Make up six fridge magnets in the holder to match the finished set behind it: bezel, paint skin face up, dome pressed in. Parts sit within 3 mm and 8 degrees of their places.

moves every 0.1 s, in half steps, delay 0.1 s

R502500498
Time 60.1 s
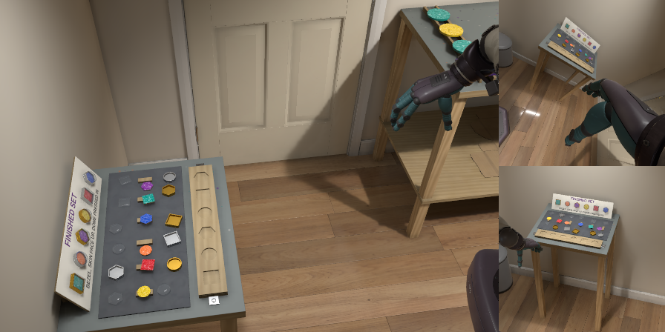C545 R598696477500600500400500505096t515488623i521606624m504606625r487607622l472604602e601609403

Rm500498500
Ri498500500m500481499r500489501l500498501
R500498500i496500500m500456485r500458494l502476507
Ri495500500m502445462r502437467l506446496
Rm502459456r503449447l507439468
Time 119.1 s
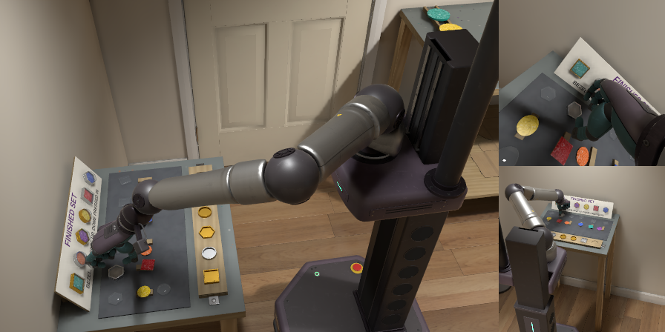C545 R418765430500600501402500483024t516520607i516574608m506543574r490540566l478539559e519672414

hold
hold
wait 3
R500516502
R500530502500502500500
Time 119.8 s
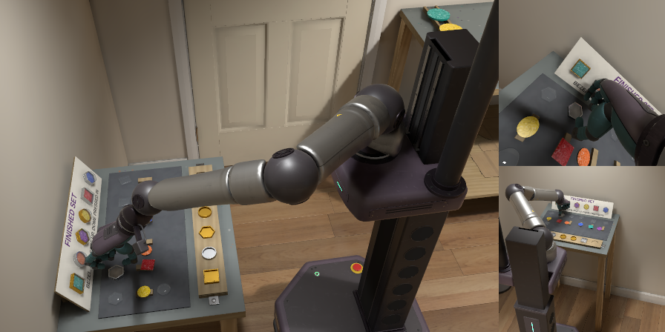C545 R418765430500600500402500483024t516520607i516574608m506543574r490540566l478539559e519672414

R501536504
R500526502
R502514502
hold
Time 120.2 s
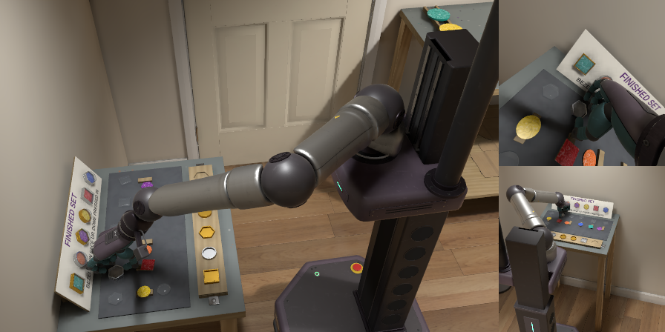C545 R417770430501600500401501483024t516520607i516574608m506543574r490540566l478539559e517675415

R503500504
Rt501505500i501495500
hold
Ri501495500
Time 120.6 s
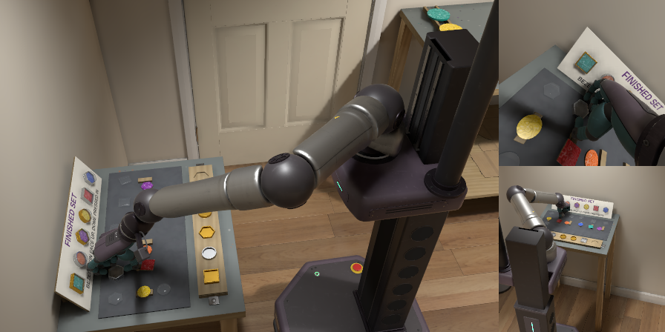C545 R418771430500600500401500483023t516521607i516573608m506543574r490540566l478539559e517675415

Ri500495500
Rt500499499i500498499
Rt500501498i500497498m500500497r500500497l501500498
R502498502
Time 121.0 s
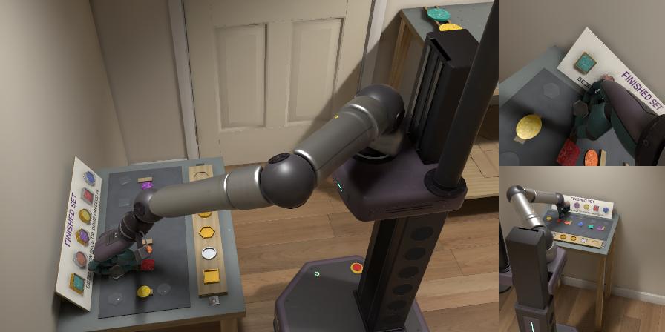C545 R417771430500600500401500484019t517522607i517569608m506543574r490540566l478539559e517675415

R500490502t500504499i500497499m500500497r500500497l501500497
R503480504m500500497r500500497
R509464517500498502500m500500497l500500498e509480496
R520454533500496502500i501496499m500500497r500501498l500501498e510470498
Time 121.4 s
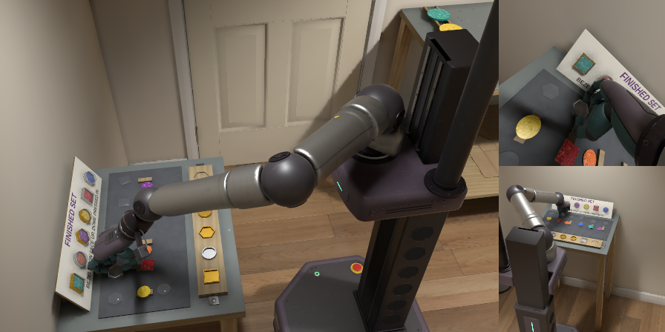C545 R418769430500600500401500483019t517523607i517570608m506544569r490540562l479539556e517674415

R538450560500490502500e509460502
R552456586500484500500e502458510
R562468603502482500500m500501499r500501498l500500499
R563482608502480502500
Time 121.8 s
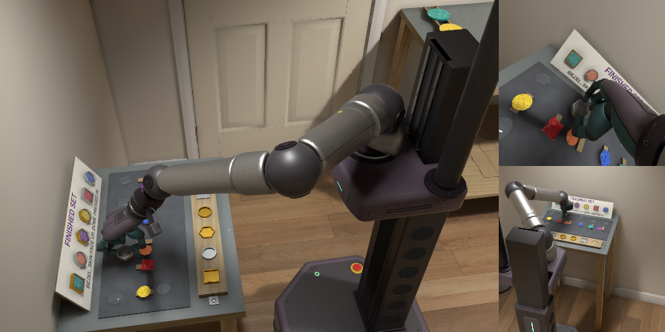C545 R424762441499600501403500477018t517523607i517570608m506544567r490541560l479540554e519668415

R565492608502480502500
R565496608502480502500
R565498608502480500500e469502528
R565500610502482500500e463506533
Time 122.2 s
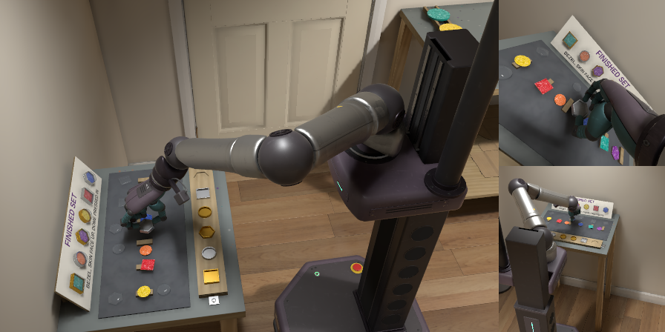C545 R435760460498600502406499466019t517523607i517570608m506544566r490542559l478540554e516664419

R565500610502482500500e458512538
R565500608502482502500
R565500608502480502500
R565500608502480502500
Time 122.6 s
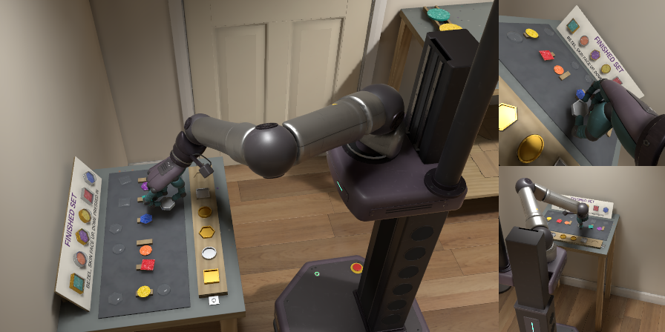C545 R446760479497600504410499455019t517523607i517570608m506544566r490542559l478540554e509666425

R565498608502480500500
R565500608502482500500e446522573
R562500603502482500500e449528577
R556504593502484500500e455528573
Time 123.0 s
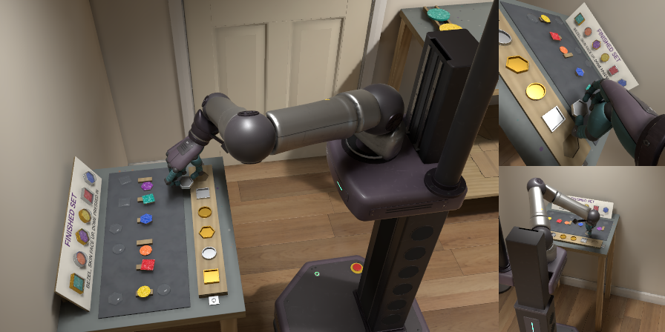C545 R455760495496600505416499446019t517523607i517570608m506544566r490542559l478540554e500668436

R544506571502486500500e466520559
R529510549e477520541
R517510527
R508508511500498500500
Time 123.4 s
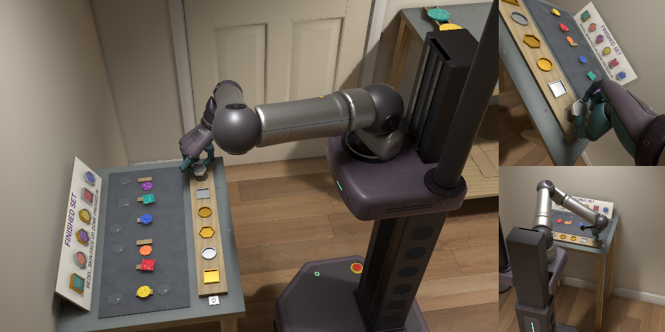C545 R463761509496600505421500439019t517523607i517570608m506544566r490542559l478540554e493672447

R503504504
hold
hold
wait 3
R504516499500502500500
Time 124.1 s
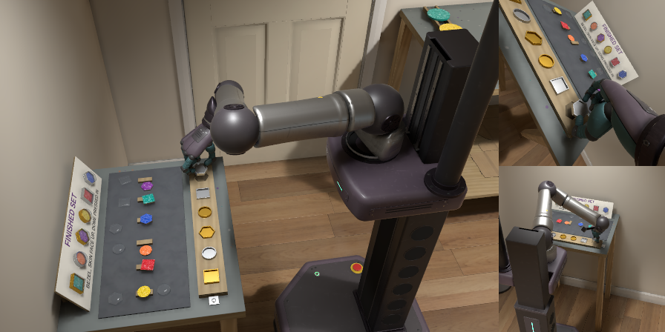C545 R463762510496600505421500439019t517523607i517570608m506544566r490542559l478540554e492673449

R504528499
R504532499500502500500
R502522500
R504512497
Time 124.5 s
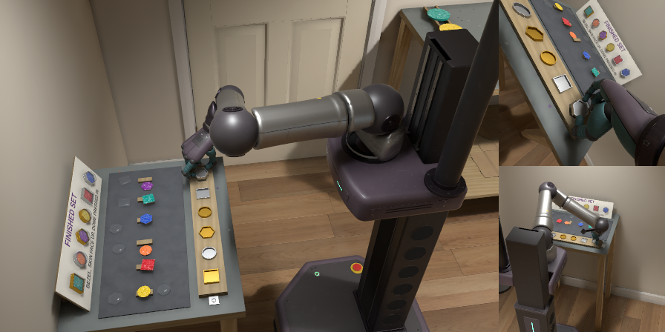C545 R464766510496600505420500439019t517523607i517570608m506544566r490542559l478540554e492675449

R506506497
R504506497
R502508500
R500506502
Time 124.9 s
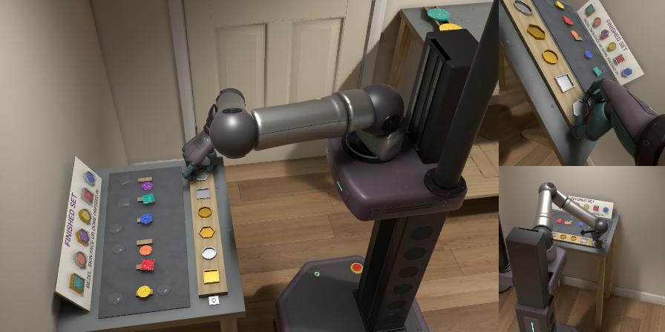C545 R464768509496600506420500440019t517523607i517570608m506544566r490542559l478540554e492676449

hold
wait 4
Rt500501499i500498499
Rt499500500i500499500
Rt500498500i500502500
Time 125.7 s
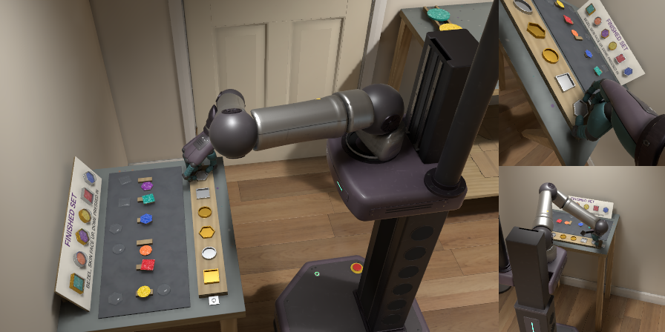C545 R464769509496600505420500440019t517523607i517570608m506544566r490542559l478540554e492677449

Rt500496500i500504500
hold
Rt500498500i499503500m500499504r500499503l500500502
Rm500499505r500498503l500500503
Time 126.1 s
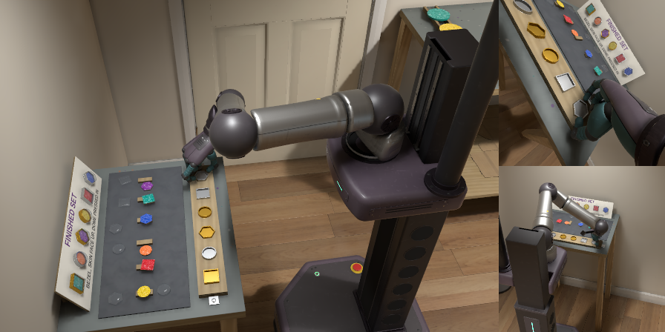C545 R464769509496600506420500440024t516520607i517573608m506544566r490542559l478540554e492677449

Rm500500506r500498504l500500503
R502492502m500500504r500499503
R502482502l500500502
R493470495500504500500t500501500i500498500r500501503l501499503
